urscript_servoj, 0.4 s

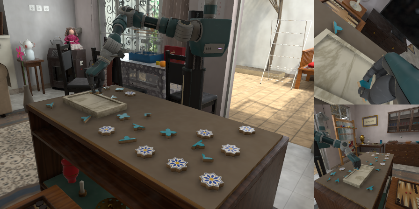R joints 64 120 -92 102 -119 40 -115, 243 -681 903, 0 0 -100, 47 -88 0, 5, tips 15 33 124, 15 61 126, 6 44 63, -10 42 56, -22 41 51. Torso joints 668. Base. Camera 1381 -750 1229, -90 29 -33, 30 95 3
servoj([1.1165, 2.1026, -1.6060, 1.7725, -2.0814, 0.7040, -1.9999])
rq_move(242)
set_thumb([0.015, 0.033, 0.124])
set_index([0.015, 0.061, 0.126])
set_middle([0.006, 0.044, 0.063])
set_ring([-0.010, 0.042, 0.056])
set_little([-0.022, 0.041, 0.051])
set_torso([0.668])
set_base([0.000, 0.000, 0.0000])

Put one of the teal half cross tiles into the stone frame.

servoj([1.0981, 2.1466, -1.7112, 1.5320, -1.7109, 0.4713, -2.4708])
rq_move(255)
set_thumb([0.016, 0.042, 0.122])
set_index([0.017, 0.052, 0.123])
set_little([-0.021, 0.041, 0.052])
set_base([0.000, 0.000, -0.0001])
